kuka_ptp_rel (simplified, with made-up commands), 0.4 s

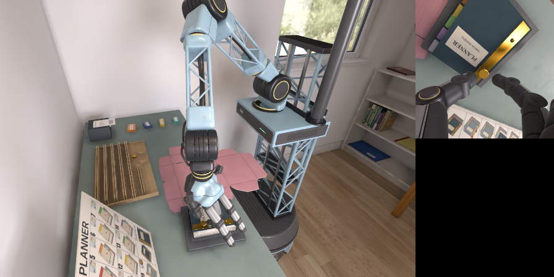R joints -6 47 45 105 -41 46 -49, 555 428 104, -3 5 -100, -52 85 6, 24, tips 0 -25 176, 30 125 157, 0 22 178, -30 124 157. Torso joints 505. Base. Camera 728 865 717, -31 -78 -55, -94 35 3

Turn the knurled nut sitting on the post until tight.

PTP_REL {A1 -0.53, A2 0.90, A3 -0.85, A4 -0.11, A5 -0.72, A6 -0.86, A7 0.33}
GRIP(23.8)
